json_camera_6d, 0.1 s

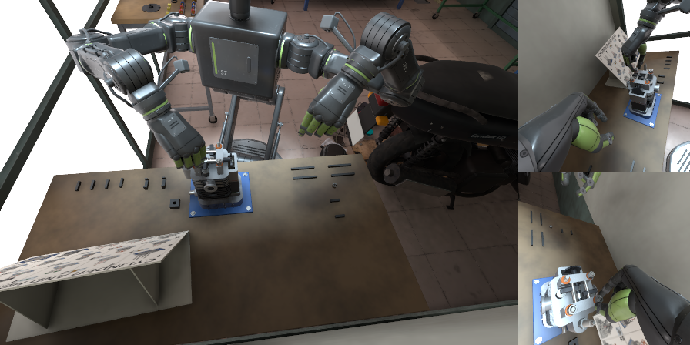R -154 -28 575, -5 56 83, 78 54 -32, 4, tips 15 34 125, 16 60 127, 7 45 69, -10 41 62, -21 41 56. L 112 -106 561, -25 41 87, 56 -68 48, 11, tips 15 -28 125, 15 -65 126, 7 -43 74, -10 -40 66, -22 -39 59. Base. Camera 1498, 3 -55 -83
{"right": {"position": [-0.154, -0.028, 0.575], "rotation": [0.620, -0.635, 0.461, 0.783, 0.536, -0.315], "gripper": 0.004, "thumb": [0.015, 0.034, 0.125], "index": [0.016, 0.060, 0.127], "middle": [0.007, 0.045, 0.069], "ring": [-0.010, 0.041, 0.062], "little": [-0.021, 0.041, 0.056]}, "left": {"position": [0.112, -0.106, 0.561], "rotation": [-0.789, -0.611, 0.061, 0.560, -0.675, 0.480], "gripper": 0.011, "thumb": [0.015, -0.028, 0.125], "index": [0.015, -0.065, 0.126], "middle": [0.007, -0.043, 0.074], "ring": [-0.010, -0.040, 0.066], "little": [-0.022, -0.039, 0.059]}, "base": [0.000, 0.000, 0.000]}

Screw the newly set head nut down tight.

{"right": {"position": [-0.154, -0.028, 0.575], "rotation": [0.620, -0.635, 0.461, 0.783, 0.537, -0.315], "gripper": 0.008, "thumb": [0.015, 0.030, 0.124], "index": [0.016, 0.063, 0.126], "middle": [0.007, 0.045, 0.069], "ring": [-0.010, 0.041, 0.061], "little": [-0.021, 0.041, 0.055]}, "left": {"position": [0.112, -0.106, 0.561], "rotation": [-0.789, -0.611, 0.060, 0.560, -0.675, 0.480], "gripper": 0.011, "thumb": [0.015, -0.028, 0.125], "index": [0.015, -0.065, 0.125], "middle": [0.006, -0.044, 0.074], "ring": [-0.010, -0.040, 0.066], "little": [-0.021, -0.039, 0.059]}, "base": [0.000, 0.000, 0.000]}
